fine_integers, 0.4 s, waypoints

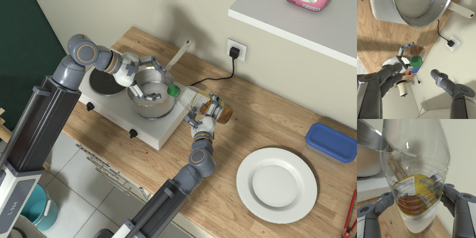R 797 -119 178, 83 51 -22, 51 -55 67, 74, tips 0 -46 145, 12 43 146, -12 47 147. L 697 -21 340, 46 -49 -74, 89 24 40, 58, tips 0 38 146, 12 -37 147, -12 -37 147. Camera 307 -434 1067, 38 34 -86, 57 -82 -7
79703,-11873,17761,18771,14283,18823,7419,0,-4634,14511,1151,4332,14640,-1152,4658,14655,69679,-2077,34029,15902,18049,-807,5771,0,3800,14552,1151,-3693,14659,-1152,-3669,14654

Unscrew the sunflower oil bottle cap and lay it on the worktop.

79666,-11879,17823,18737,14290,18812,5961,0,-1313,13851,1152,1510,14158,-1151,1835,14254,70505,-3019,32213,15856,18112,-674,5354,0,3400,14552,1151,-3393,14659,-1152,-3369,14654
